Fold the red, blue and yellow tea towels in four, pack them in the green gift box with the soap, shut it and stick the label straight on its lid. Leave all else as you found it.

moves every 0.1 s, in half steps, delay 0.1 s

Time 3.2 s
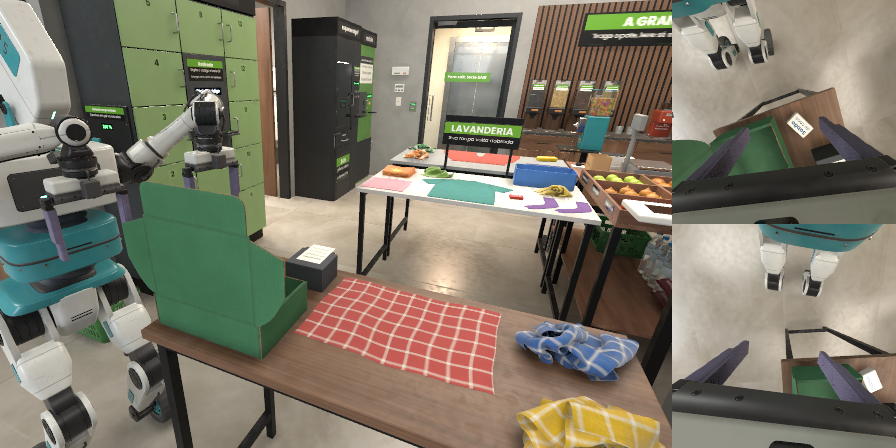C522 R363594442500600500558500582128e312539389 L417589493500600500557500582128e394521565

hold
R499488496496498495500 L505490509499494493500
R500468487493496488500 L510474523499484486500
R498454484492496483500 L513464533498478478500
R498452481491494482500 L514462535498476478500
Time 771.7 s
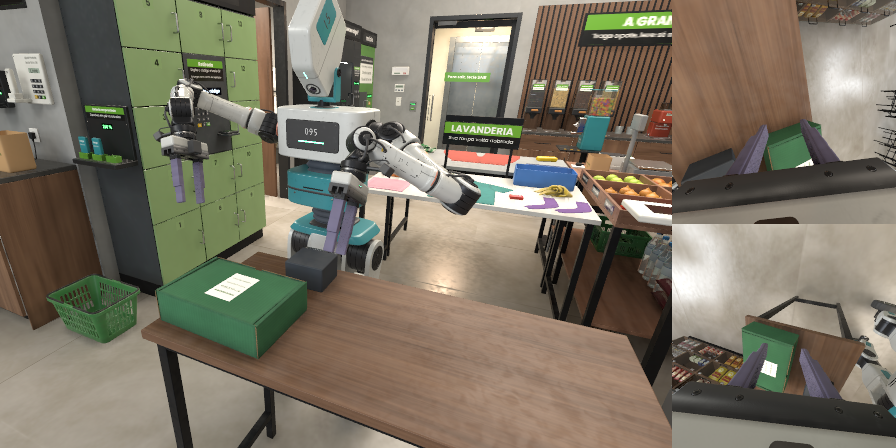C522 R399582494514591461541530586060e369513592 L501592439479588458460453421060e582567476

hold
hold
hold
hold
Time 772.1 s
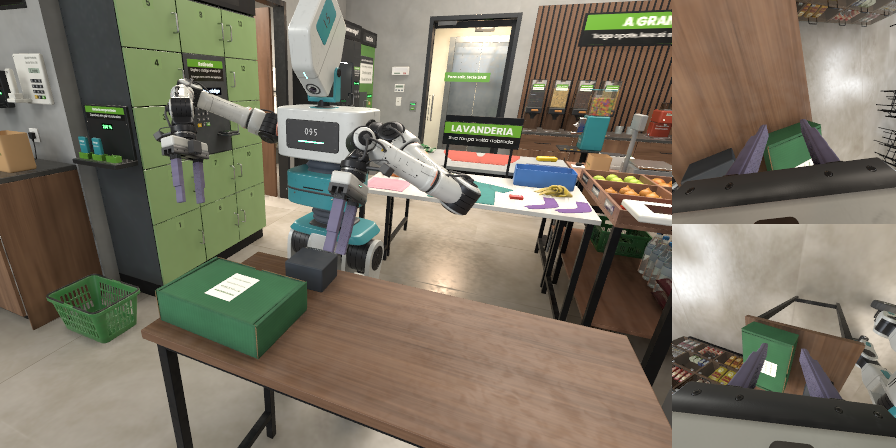C522 R400582494514591461541530586060e369513592 L501592439479588458460453421060e582567476

hold
hold
hold
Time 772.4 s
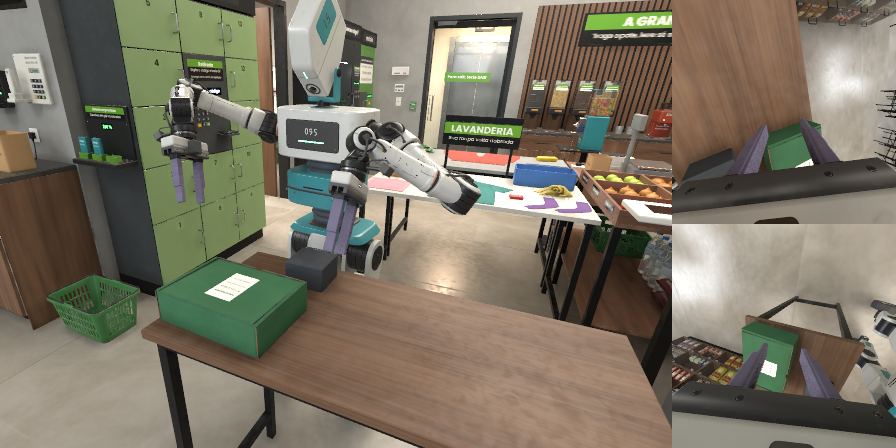C522 R400582494513591461541530586060e369513592 L501592439479588458460453421060e582567476

hold
hold
hold
hold
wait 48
done
